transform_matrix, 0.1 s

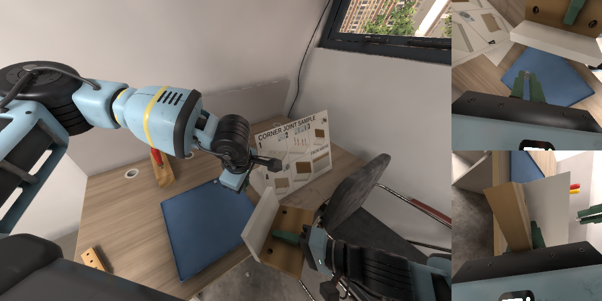R 385 -88 112, 29 81 -51, 18 48 86, 18. L 470 30 206, 22 -17 -96, -92 29 -26, 13. Base. Camera 192 20 580, 73 18 -66, 23 -97 0
right matrix: -0.942 0.178 0.286 0.385 0.337 0.476 0.812 -0.088 0.008 0.861 -0.508 0.112; gripper: 0.018
left matrix: -0.318 -0.921 0.224 0.470 -0.944 0.286 -0.165 0.030 0.088 -0.264 -0.960 0.206; gripper: 0.013
base: 0.000 0.000 0.000

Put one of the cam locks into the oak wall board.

right matrix: -0.941 0.174 0.290 0.385 0.338 0.475 0.812 -0.088 0.004 0.863 -0.506 0.113; gripper: 0.000
left matrix: -0.333 -0.938 0.095 0.422 -0.907 0.291 -0.305 0.000 0.258 -0.187 -0.948 0.221; gripper: 0.000
